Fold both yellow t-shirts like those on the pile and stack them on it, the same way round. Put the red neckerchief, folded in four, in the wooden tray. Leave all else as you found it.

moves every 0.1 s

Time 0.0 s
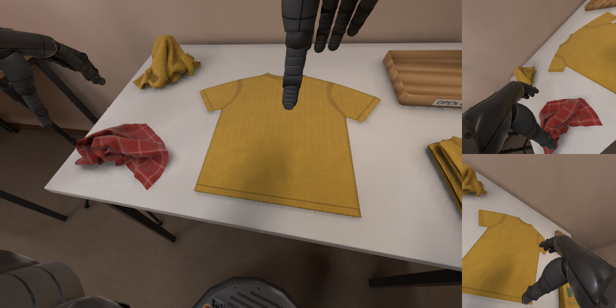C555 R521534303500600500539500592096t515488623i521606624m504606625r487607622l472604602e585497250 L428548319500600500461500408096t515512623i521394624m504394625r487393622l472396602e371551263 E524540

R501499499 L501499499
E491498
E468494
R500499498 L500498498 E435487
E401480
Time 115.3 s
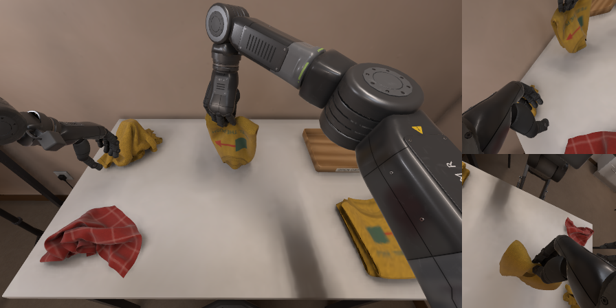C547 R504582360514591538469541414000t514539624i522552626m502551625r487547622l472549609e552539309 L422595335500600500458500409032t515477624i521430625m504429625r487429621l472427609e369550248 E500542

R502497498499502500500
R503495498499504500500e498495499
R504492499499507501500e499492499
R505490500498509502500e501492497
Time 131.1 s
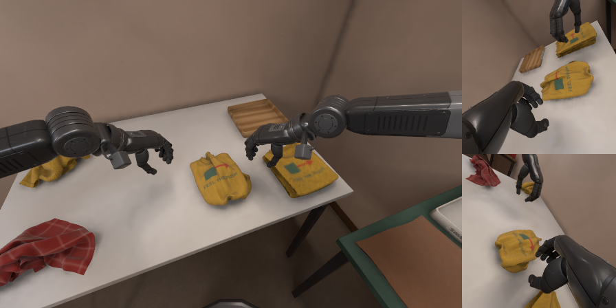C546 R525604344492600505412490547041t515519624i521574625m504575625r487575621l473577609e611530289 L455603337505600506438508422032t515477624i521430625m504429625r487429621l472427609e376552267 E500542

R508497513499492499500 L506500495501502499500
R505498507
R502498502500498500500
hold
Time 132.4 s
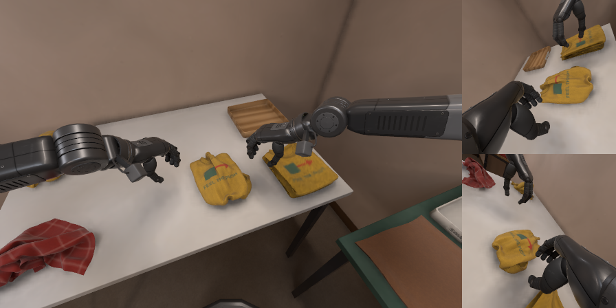C546 R525605344487599503417487554043t515518624i521575625m504576625r487576621l473578609e611532288 L461605333509599510451514414043t515482624i521424625m504424625r487424622l472421609e376553268 E500542

R494508492499513505500e498495500 L519507491502485494500
R492509491499512505500e499504502 L520509491503484494500
R491511490498512505500e506520502 L520511492503484494500
R491513491498513506500 L521512493502484495500
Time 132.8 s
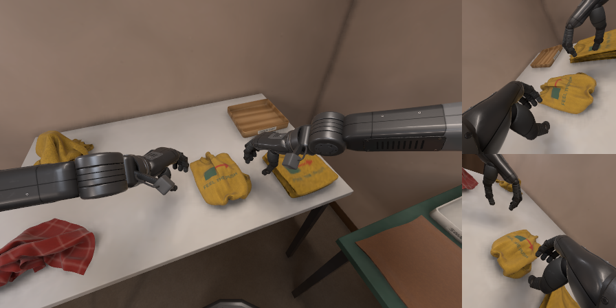C546 R522609341481598504428483568043t515518624i521575625m504576625r487576621l473578609e612534289 L469608330515598516472520406043t515482624i521424625m504424625r487424622l472421609e380559274 E500542

R491513493499513506500 L522513495502484495500
R490514494500512505500 L523515495502485495500
R489515494500510504500 L522517496502488496500
R488517494500507503500 L522519497501492497500e525520520
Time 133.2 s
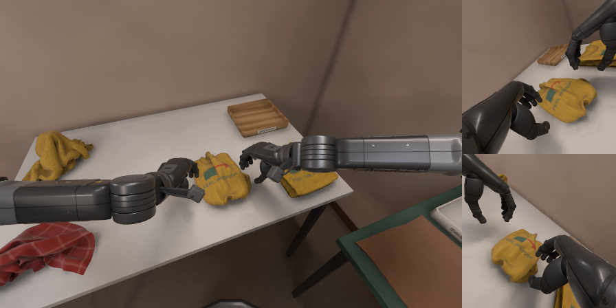C547 R518614339476597506440480578043t515518624i521575625m504576625r487576621l473578609e614549289 L476614329517596521492523403043t515482624i521424625m504424625r487424622l472421609e389568283 E500542

R487520494500504502500 L521523498501496498500e523519516
R489519495 L518522499
R492517496 L514519499
R494509498 L509511500
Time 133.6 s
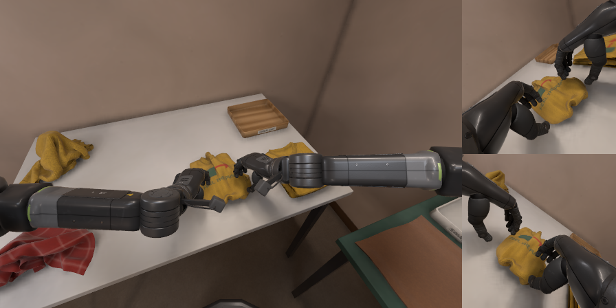C546 R513623337474596507445479581043t515518624i521575625m504576625r487576621l473578609e611558291 L485624329518595523497524403043t515482624i521424625m504424625r487424622l472421609e397575288 E500542

R497504498 L504505500
hold
hold
hold
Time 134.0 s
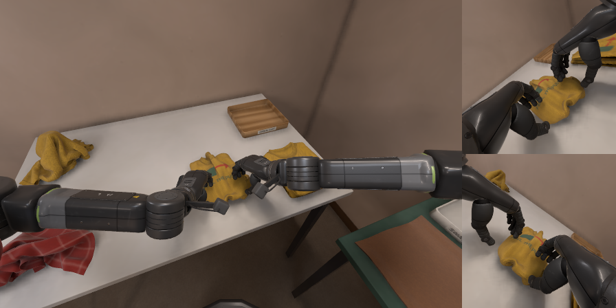C546 R512624337474596507445479581043t515518624i521575625m504576625r487576621l473578609e611559292 L486625329518595523497524403043t515482624i521424625m504424625r487424622l472421609e398576289 E500542

R500504499 L500504499
R500509499 L500509499
R500512499 L500513500
R501511500 L500513500
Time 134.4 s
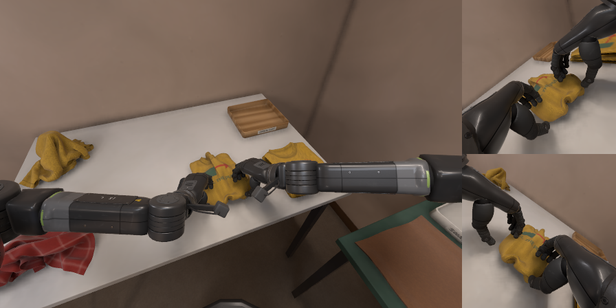C546 R512628337474596507445479581043t515518624i521575625m504576625r487576621l473578609e611561292 L486629329518596523497524403043t515482624i521424625m504424625r487424622l472421609e398578288 E500542

R501511500 L500513500
R500510499 L500512499e502504500
R500511499 L499512500
R500510499 L500511500
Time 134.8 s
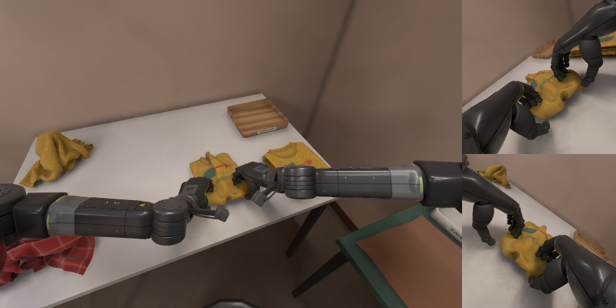C547 R513632337474596507445479581043t515518624i521575625m504576625r487576621l473578609e610565291 L486634329518595523497524403043t515482624i521424625m504424625r487424622l472421609e398580288 E500542

R500507499 L500507499
L500502499
hold
Li500501501
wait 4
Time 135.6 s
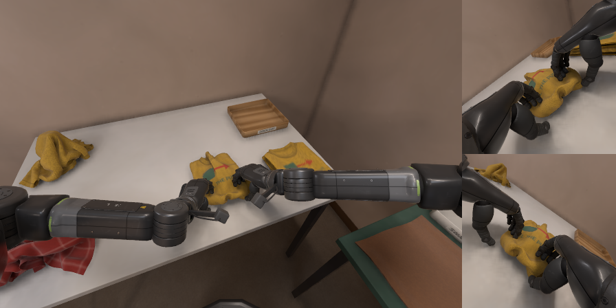C547 R513634337474596507445479581043t515518624i521575625m504576625r487576621l473578609e610567291 L486636329518595523497524403043t515482624i521424626m504424625r487424622l472421609e399581287 E500542

R499499499
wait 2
Li500501499
hold
Rt500505500i500495500m500496500r500495500l500494500 Lt500495500i500506499m500504500r500505500l500506500
Li500504500
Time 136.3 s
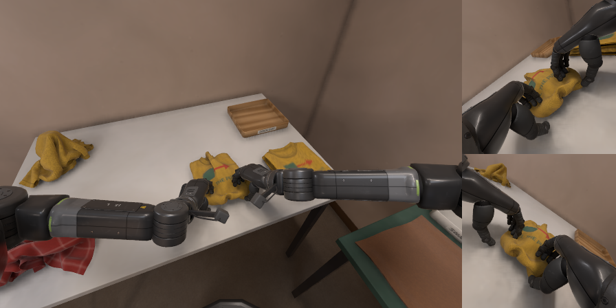C547 R512634337474596507445479581042t515519624i521575625m504575625r487575622l473577609e610567291 L486636329518595523497524403041t515482624i521426625m504425625r487425622l472422609e399581287 E500542

Ri500495500m500496500r500495500 Li500504500m500504500r500505500l500506500
Rt500504500i500495500m500496500r500495500l500495500 Lt500496500i500504500m500504500r500505500l501506500
Ri500495500m500496500r500495500l500495500 Lt500496500i500504500m500504500r500505500l501505500
Rt500504500i500495500m500496500r500495500l500495500 Li500504500m500504500r500505500l500505500
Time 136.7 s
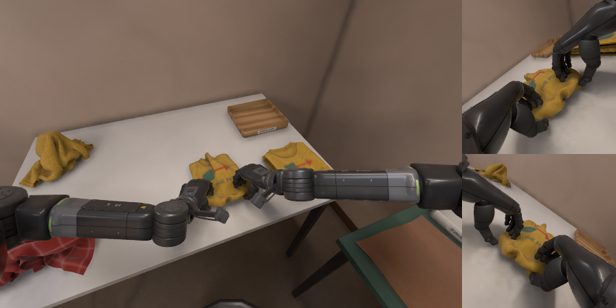C547 R512634337474596507445479581030t515524624i521568625m504570625r487569622l473569609e610567291 L486636329518595523497524403030t515476624i521431625m504430625r487432622l473431609e399581287 E500542

Rt500504500i500495500m500496500r500495500l500495500 Lt500496500i500504500m500504500r500505500l500505500
Rt500504500i500495500m500496500r500495500l500495500 Lt500496500i500504500m500504500r500505500l500504500
Rt500504500i500494500m500495500r500495500l500495500 Lt500496500i500504500m500504500r500505500l500505500
Rt500504500i500494500m500495500r500495500l500496500 Lt500496500i500505500m500504500r500505500l500505500
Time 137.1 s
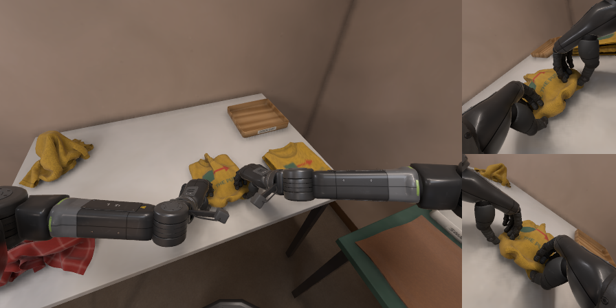C547 R512634337474596507445479581021t515528624i521562626m504565625r487563622l473563609e610567291 L486636329518595523497524403022t516472624i521435625m504435625r487438622l472436609e399581287 E500542

Rt500504500i500494500m500495500r500495500l500496500 Lt499496500i500505500m500504500r500505500
Rt500505500i500494500m500495500r500495500l500496500 Lt499496500i500505500m500505500r500505500l500505500
Rt499505500i500494500m500495500r500495500l500496500 Lt500495500i500505500m500505500r500505500l500505500
Rt499505500i500493500m500495500r500494500l500495500 Lt500495500i500506500m500505500r500505500l500505500
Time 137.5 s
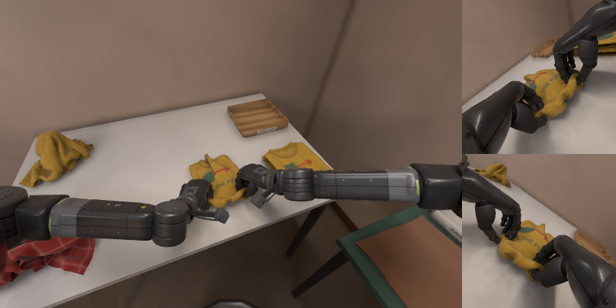C547 R512634337474596507445479581011t516532625i521556626m504560625r487558622l472559609e610567291 L486636329518595523497524403014t515468625i521439626m504439625r487443622l472441609e399581287 E500542

Rt500505500i500493499m500495500r500494500l500495500 Lt500494500i500506500m500505500r500505500l500505500
Rt500506500i500493498m500494500r500494500l500495500 Lt500494500i500507500m500505500r500506500l500505500
Rt500507499m500494499r500494500l500495500 Lt500493499i500508499m500505500r500506500l500505500
Rt500504499m500493499l500495500 Lt500492499i500509498m500506499l501504500
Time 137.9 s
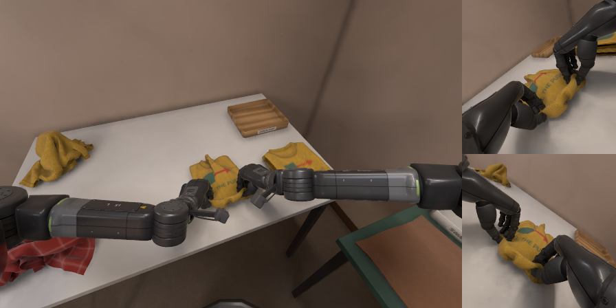C547 R512634337474596507445479581004t515534626i522551626m504555626r487551622l472553609e610567291 L486636329518595523497524403005t515464625i521444627m504445626r487449622l472448609e399581287 E500542

Ri499498499m500493499 Lt500492499i500509497m500506499
Ri499499500m500493499r501498499 Lt500496499i499504499m500506499
Rt502521494i498492497m501495497 Lt500497499m500506500
Rt504536484i498483492m501492494 Lt501479493i498511496m501505497
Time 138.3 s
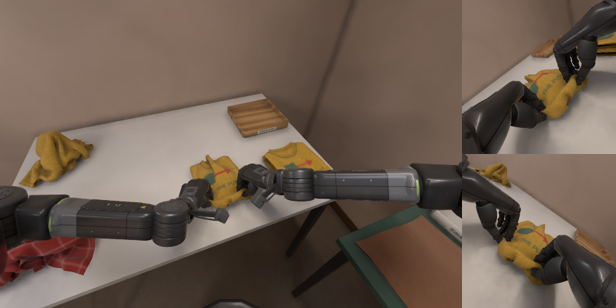C546 R512634337474596507445479581002t515534626i521551626m503551627r488548622l472549609e610567292 L486635329518595523497524403001t515464626i521447626m504449626r487453622l473451609e399581287 E500542

Rt506546475i497476488m502488492 Lt504464484i498520492m501508495
Lt506454474i497526487m501511492
Rm502487493
Lm502512493
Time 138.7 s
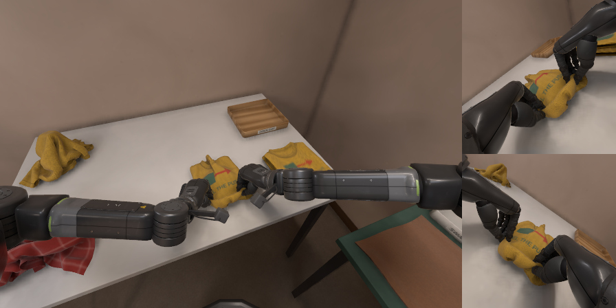C546 R512634337474596507445479581000t515538625i522551626m501551626r488547622l472549609e610567292 L486635329518595524497524403000t514459625i521446627m502450625r487453622l473451609e399581287 E500542

hold
Ri496475487
hold
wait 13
R500496501 L500497500
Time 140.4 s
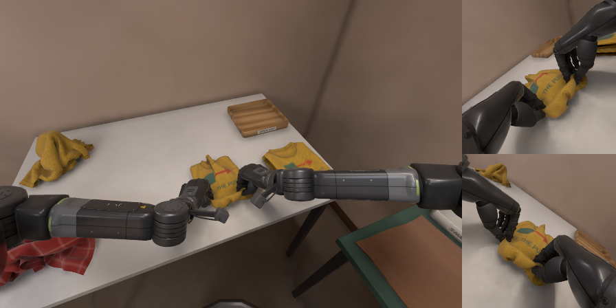C546 R512634337474596507445479581000t515538625i522551626m501552626r488547622l472549609e610567292 L486635329518595523497524403000t515458624i522446627m503450625r487453622l473451609e399581287 E500542

R500493502 L499494500
R500490503e499488503 L498489501
R500487503e499485503 L497485502
R500483505e499484503 L497481502
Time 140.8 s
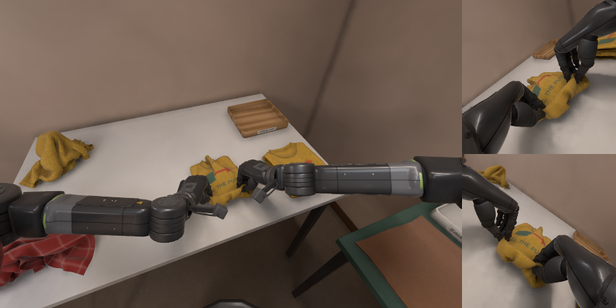C546 R512630339474596507445479581000t515538625i522551626m501551626r488547621l472549609e610563292 L485631330518595523497524403000t515458624i522446627m503450625r487453622l473451609e398579287 E500542

R501482506e500485502 L497479502
R501481507e500484502 L497479502
R501481506e499484502 L497479502
R500483505e498487502 L497480502
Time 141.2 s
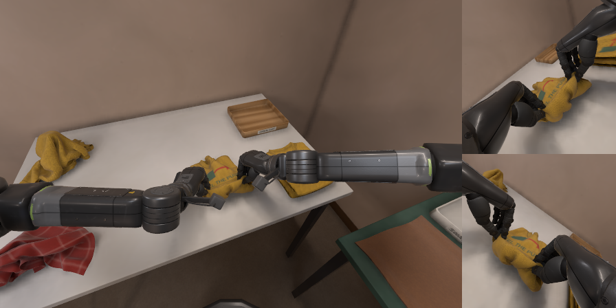C546 R513622341474596507445479581000t515538625i522551626m501551626r488547621l472549609e610557293 L484623331518595523497524403000t515458624i522446627m503450625r487453622l473451609e396575288 E500542

R500485504 L497483502
R501488504 L497486501
R501492502 L498491500
R501495501 L499494500
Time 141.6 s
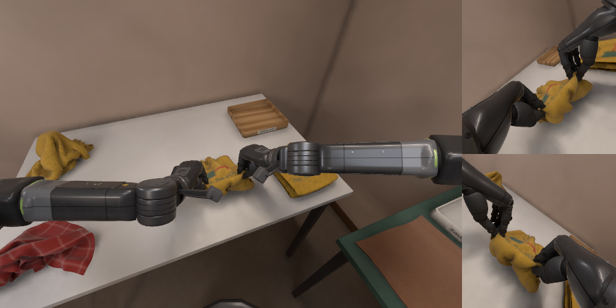C546 R513619343474596507445479581000t515538625i522551626m501551626r488547621l472549609e609553293 L483619332518595523497524403000t515458624i522446627m503450625r487453622l473451609e395572288 E500542

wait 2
R500499499
hold
R500497500 L500497499
R499493501 L499493501499499500500
R499487504499499499500 L498487504
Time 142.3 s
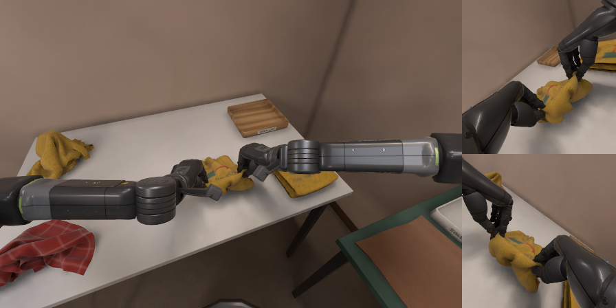C546 R513617343474596507445479581000t515538625i522551626m501551626r488547621l472549609e609552293 L483617332518596523497524403000t515458624i523446627m503450625r487453622l473451609e395571288 E500542

R499481507 L497481506499499500500
R498475509500498499500 L497476508499498500500e500483504
R498472510500498499500 L497471510498498501500
R498469511499498499500 L497469510498498501500
